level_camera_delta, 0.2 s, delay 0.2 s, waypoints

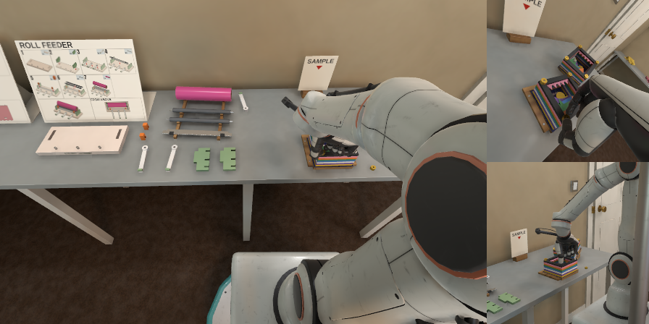R 264 611 475, 0 100 1, 85 0 53, 0, tips 24 50 154, 26 82 156, 9 62 102, -14 58 91, -30 56 82. Base. Head 0 54. Camera 1473, 0 81 58, 100 0 0

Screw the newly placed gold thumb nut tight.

R496502500500587500500t501506498i500495499m500500495r500501496l500500497 B500500500
